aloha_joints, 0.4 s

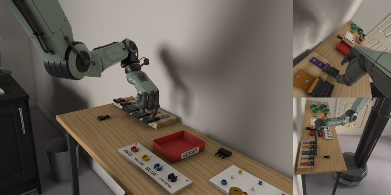R joints -27 26 68 -34 -110 114, 592 130 74, 2 1 -100, -7 -100 -1, 24, tips 18 26 148, 20 86 150, 8 52 83, -14 51 72. Torso joints 730. Camera 9 -523 437, 63 71 -33, 76 -65 3
[-0.471, 0.454, 1.193, -0.589, -1.928, 1.984, 0.21, 0.018, 0.026, 0.148, 0.020, 0.086, 0.150, 0.008, 0.052, 0.083, -0.014, 0.051, 0.072, 0.730]

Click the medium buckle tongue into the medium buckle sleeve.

[-0.330, 0.327, 1.465, -0.678, -1.874, 1.803, 0.19, 0.020, 0.027, 0.149, 0.019, 0.085, 0.150, 0.008, 0.052, 0.088, -0.013, 0.048, 0.080, 0.730]
